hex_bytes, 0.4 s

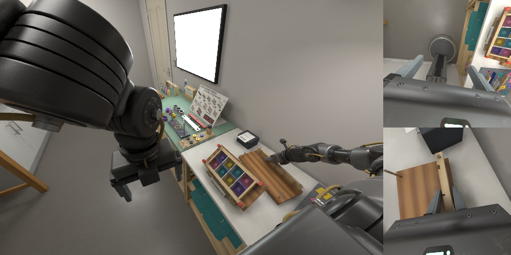R 508 666 546, -20 81 54, 94 1 34, 27. L -90 300 164, 0 100 0, 91 0 40, 110. Base. Camera 1585, 0 60 80, 100 0 0

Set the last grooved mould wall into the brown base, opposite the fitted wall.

84E8027717EF6537F8C24800800800800800800000800800800
